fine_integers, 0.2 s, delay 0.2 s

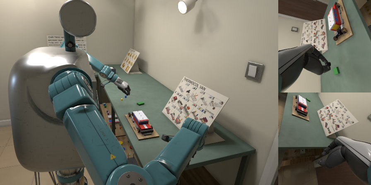R 447 -273 113, 0 0 -100, 69 72 0, 8, tips 16 30 124, 15 63 125, 7 44 75. L 396 466 121, 48 32 -82, -63 77 -8, 1, tips 15 -35 124, 17 -58 125, 7 -45 63. Base. Camera 76 -756 600, 30 89 -35, 95 -30 4
44721,-27291,11274,-11765,-29126,-1,842,1562,3020,12443,1530,6343,12543,657,4381,7451,39621,46624,12138,-8823,23754,1801,127,1510,-3498,12414,1661,-5776,12540,680,-4472,6306,0,0,0

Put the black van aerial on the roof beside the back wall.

44733,-27318,11301,-11766,-29125,-5,806,1554,3025,12493,1571,6414,12519,653,4393,7454,40612,37006,11795,-7630,24117,1176,0,1605,-4273,12193,1778,-4901,12244,677,-4478,6304,-2,2,-2
